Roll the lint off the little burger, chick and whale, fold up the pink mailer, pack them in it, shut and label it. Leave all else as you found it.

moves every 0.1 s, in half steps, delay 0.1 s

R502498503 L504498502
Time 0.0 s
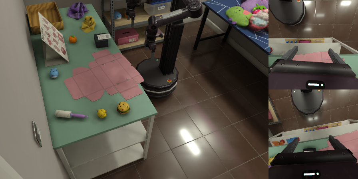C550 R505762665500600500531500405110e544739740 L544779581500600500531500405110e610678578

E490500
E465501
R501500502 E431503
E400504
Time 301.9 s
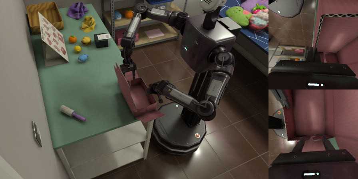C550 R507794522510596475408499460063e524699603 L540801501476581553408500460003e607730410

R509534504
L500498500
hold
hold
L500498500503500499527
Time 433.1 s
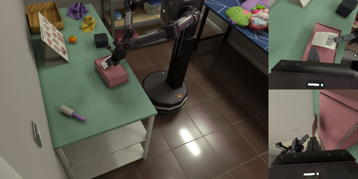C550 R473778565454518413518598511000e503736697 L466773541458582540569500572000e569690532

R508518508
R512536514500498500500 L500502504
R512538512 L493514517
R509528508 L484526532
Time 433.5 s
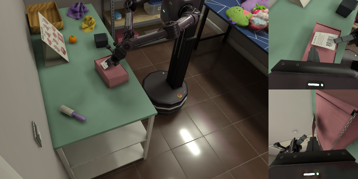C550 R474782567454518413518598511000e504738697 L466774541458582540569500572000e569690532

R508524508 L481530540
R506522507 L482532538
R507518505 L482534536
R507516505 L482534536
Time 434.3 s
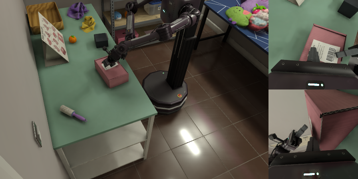C550 R476790568454518413518598511000e507742696 L457788555458582540569500572000e559700540

L502518501500500500500
R502498501500500500515 L504512500
hold
hold
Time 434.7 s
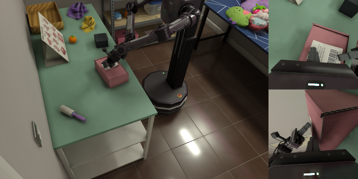C550 R476790568454518413517598511000e507742696 L457792556458581540569500572000e558703542

hold
hold
hold
hold
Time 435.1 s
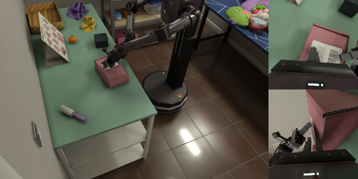C550 R476789568454517413517598510015e507742696 L457792556458581540569500572000e557703542

R504504502
R505500504
R513494521
R522490540
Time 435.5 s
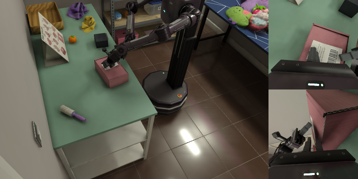C550 R476789568454517413517598511015e507742696 L457792556458581540569500572000e557703542

R523488547
R521486548e495484541 L506510501
R510476557e493474551 L507498503
R499466567e496468566 L517488507
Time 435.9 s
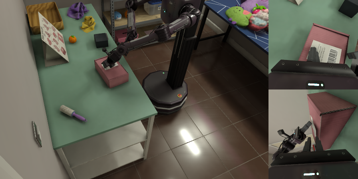C550 R480787576454518413518598511015e506739705 L457792556458581540569500572000e558703542

R497462573e499464569 L539486521
R498462571 L557490534
R501476544 L547506527
L521520511
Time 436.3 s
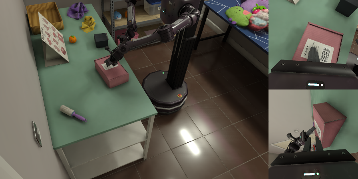C550 R480781591454518413518598511015e506732720 L462790559458582540569500572000e564699535

L504520502
L500506500
L506496501
L513486506
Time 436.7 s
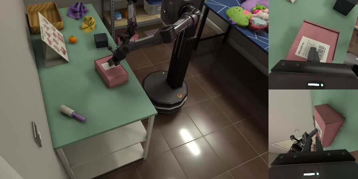C550 R480779594454518413518598511015e506731722 L466792562458581540569500572000e565700534

L534482521
L554490532
L542508523
L519522511
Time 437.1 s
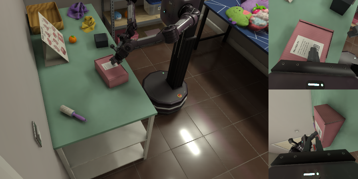C550 R480779594454518413518598511015e506731722 L472790566458582540569500572000e570697530

L503518503
L499506502
hold
hold
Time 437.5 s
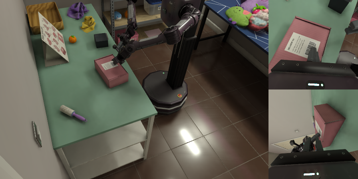C550 R480779594454518413518598511015e506731722 L475792567458582540569500572000e571698530

hold
hold
R503498499
hold
hold
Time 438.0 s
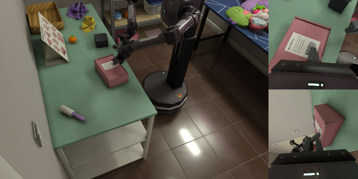C550 R480779594454518413518598511015e506731722 L475792567458582540569500572000e571698530

hold
R499500502500500500540 L513462490498500499540
R499500502500500500540 L528420475498500499540
R504496502500500500540 L550412454500500500540
R506496501500500500540 L574434434500500500540e578462466
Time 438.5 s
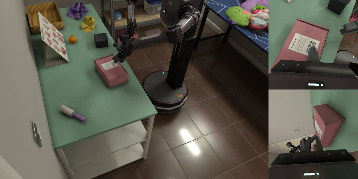C550 R479779594454518413518598511015e506731722 L477784564458582539569500572000e575693527

R504498500500500500531 L583448425500500500540e585470469
L578454429502502501540e580492476
L549472458501502498535e550506485
L516490487
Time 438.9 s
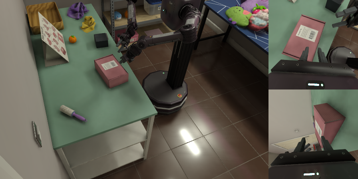C550 R480779594455518413518598511055e506731722 L491773551458582539569501573032e595688520

hold
L498500504500500500500
hold
hold
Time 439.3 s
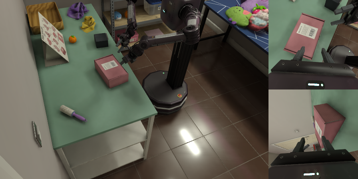C550 R480779594455519413518598511060e506731722 L495771547459582540569500572059e597688519

hold
hold
L500498500
L503496499
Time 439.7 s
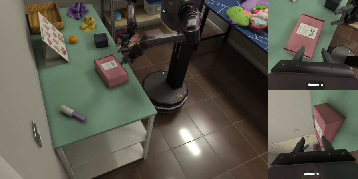C550 R480779594455518413518598511060e506731722 L495771547459582540569500572059e597688519

hold
hold
hold
hold
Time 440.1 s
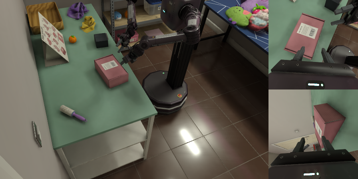C550 R480779594455518413518598511060e506731722 L495770547459582540569500572059e598688519

R506484535 L519486482
R513470571 L536474461
R516462583 L548468455
R516466574 L543470460
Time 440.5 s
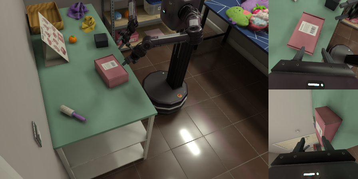C550 R482775603454519413518598512060e508728729 L500767541459582540569500572059e602688518

R509478545 L524482475
L506496492
hold
hold
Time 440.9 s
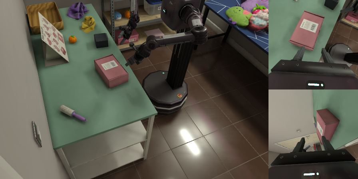C550 R483771611455519413518598511060e512723739 L505764537458582540569500572059e608688518

hold
hold
hold
R501500503
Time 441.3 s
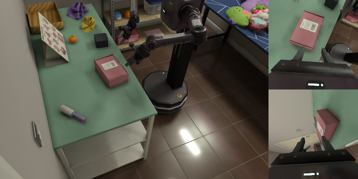C550 R483771611455518413518598511060e512723739 L505764536459582540569500572059e608688518

hold
hold
hold
hold
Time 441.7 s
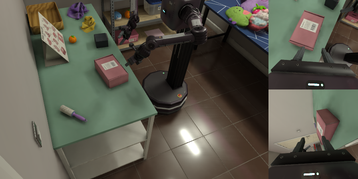C550 R483771611455518413518598511060e512723739 L505764536459582540569500572059e608688518

hold
hold
hold
hold
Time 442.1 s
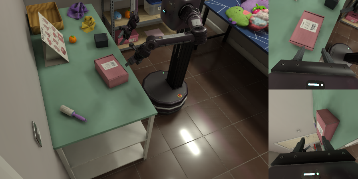C550 R483771611455518413518598511060e512723739 L505764536459582540569500572059e608688518

done
